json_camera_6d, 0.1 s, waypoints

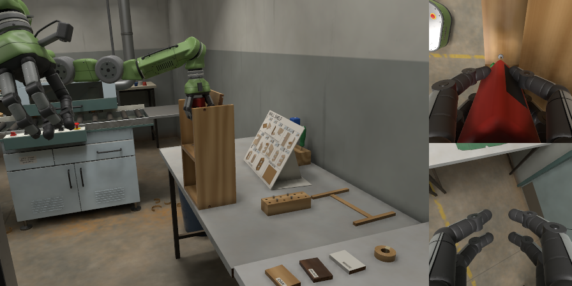R -250 -28 554, 42 91 -7, -6 -5 -100, 21, tips 19 -19 147, 18 19 147, -18 19 147, -18 -18 147. L -54 -93 1370, 10 98 19, 95 -15 29, 22, tips 20 18 144, 18 -20 145, -18 -16 144, -18 15 144. Base. Camera 640, -4 -96 -28
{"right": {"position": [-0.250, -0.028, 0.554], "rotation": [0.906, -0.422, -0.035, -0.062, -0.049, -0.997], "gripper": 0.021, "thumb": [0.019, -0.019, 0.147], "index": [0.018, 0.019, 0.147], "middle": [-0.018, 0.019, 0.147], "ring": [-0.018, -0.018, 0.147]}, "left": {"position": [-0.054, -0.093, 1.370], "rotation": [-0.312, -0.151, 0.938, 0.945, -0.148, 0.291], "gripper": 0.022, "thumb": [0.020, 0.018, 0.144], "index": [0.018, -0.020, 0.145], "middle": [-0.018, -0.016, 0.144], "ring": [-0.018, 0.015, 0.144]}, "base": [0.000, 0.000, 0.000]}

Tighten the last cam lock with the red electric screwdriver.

{"right": {"position": [-0.250, -0.028, 0.554], "rotation": [0.906, -0.422, -0.036, -0.062, -0.049, -0.997], "gripper": 0.021, "thumb": [0.019, -0.019, 0.147], "index": [0.018, 0.019, 0.147], "middle": [-0.018, 0.019, 0.147], "ring": [-0.018, -0.018, 0.147]}, "left": {"position": [-0.054, -0.091, 1.371], "rotation": [-0.305, -0.157, 0.939, 0.948, -0.143, 0.284], "gripper": 0.007, "thumb": [0.018, -0.015, 0.125], "index": [0.018, 0.029, 0.108], "middle": [-0.018, 0.028, 0.113], "ring": [-0.017, -0.028, 0.113]}, "base": [0.000, 0.000, 0.000]}
